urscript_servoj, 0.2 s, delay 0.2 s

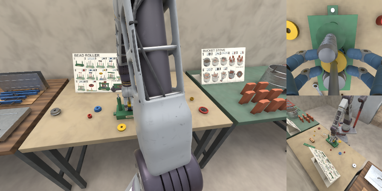R joints 37 21 125 -1 34 10, 647 -263 64, 0 0 -100, 68 -73 0, 45, tips 19 -31 130, 18 30 130, -18 30 131, -18 -32 131. Torso joints 344. Head -56 37. Camera 283 118 530, 45 -66 -60, -82 -57 0
servoj([0.6502, 0.3693, 2.1823, -0.0106, 0.5906, 0.1826])
rq_move(164)
set_thumb([0.019, -0.031, 0.130])
set_index([0.018, 0.030, 0.130])
set_middle([-0.018, 0.030, 0.131])
set_ring([-0.018, -0.032, 0.131])
set_torso([0.344])
set_head([-0.9687, 0.6456])

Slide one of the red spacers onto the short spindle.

servoj([0.6501, 0.3570, 2.1785, -0.0104, 0.6068, 0.1824])
rq_move(157)
set_thumb([0.019, -0.032, 0.130])
set_index([0.018, 0.031, 0.130])
set_middle([-0.018, 0.032, 0.131])
set_ring([-0.018, -0.033, 0.131])
set_head([-0.9663, 0.6462])
